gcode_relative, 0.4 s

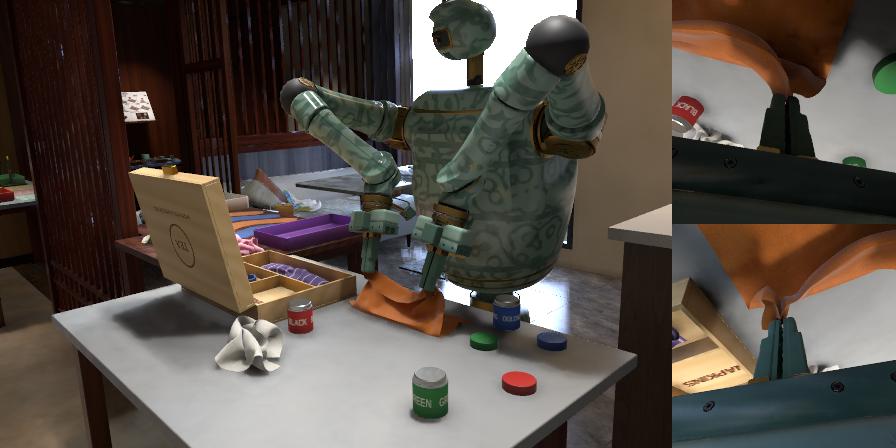R 401 -36 94, 33 13 -93, 1 99 14, 2. L 401 134 95, 33 -12 -94, 1 99 -13, 2. Base. Camera 1170 835 437, -61 -77 -21, -78 63 -5

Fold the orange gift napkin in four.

T1 G91 G1 X-31.4 Y-2.2 Z-27.1 A0.1 B-1.2 C-0.5 S3.5
T2 G91 G1 X-34.0 Y-1.7 Z-27.2 A-0.3 B-1.3 C0.1 S4.2
